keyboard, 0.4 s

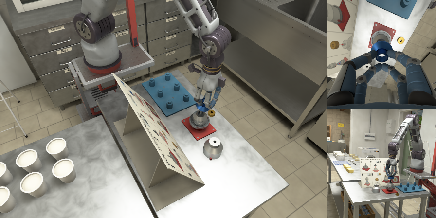R 160 634 595, 4 100 -4, 63 0 77, 20, tips 19 -16 146, 18 20 146, -18 6 147, -18 -5 147. Base. Camera 1657, 0 75 66, 100 1 0

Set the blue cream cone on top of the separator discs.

> a5 f36 w2 k1 l1 x15
